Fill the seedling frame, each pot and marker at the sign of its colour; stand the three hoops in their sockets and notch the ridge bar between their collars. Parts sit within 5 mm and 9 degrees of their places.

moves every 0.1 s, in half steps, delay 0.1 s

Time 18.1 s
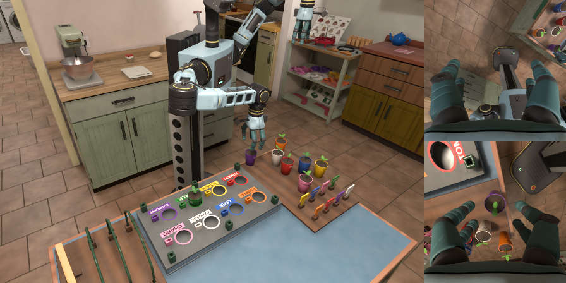C535 R543658474500600500468500595065t519459631i519541631m481541631r481460631e477593439 L602574562500600500454500411111t519566631i519434631m481434631r481566631e569545626

R500544500
R498564501t500505500m500496500r500505500
R498570501t500505500i500495500m500495500r500505500
R497562502t500505500i500495500m500495500r500505500
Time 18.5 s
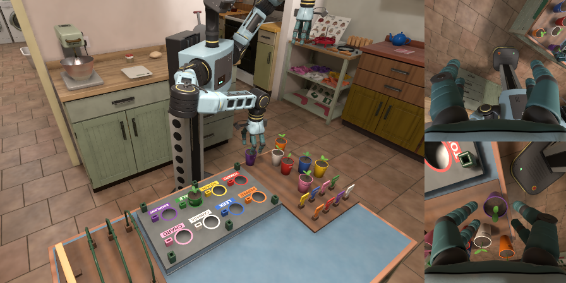C535 R544665474499600500468500595056t519464631i519536631m481537632r481464631e477594439 L602574562500600500454500411111t519566631i519434631m481434631r481566631e569545626

R497550502t500505500i500495500m500495500r500505500
R498530504t500505500i500495500m500495500r500505500
R500516503500500497500t500505500i500495500m500495500r500505500
Rt500505500i500495500m500494500r500505500
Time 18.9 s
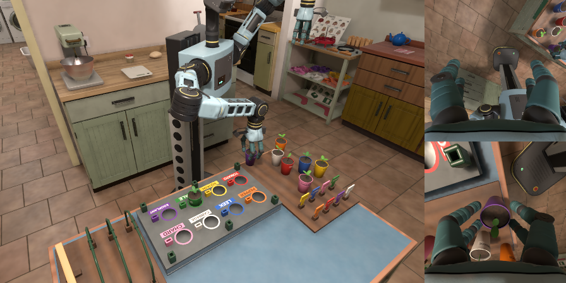C535 R543673474499600500468500595044t519470631i519531631m481532632r481469631e479597439 L602574561500600500454500411111t519566631i519434631m481434631r481566631e569545626

R498500501t500505500i500494500m500494500r500505500
Rt500505500i500494500m500494500r500505500
Rt500505500i500494500m500494500r500505500
R498494501t500501500i500499500m500499500r500505500
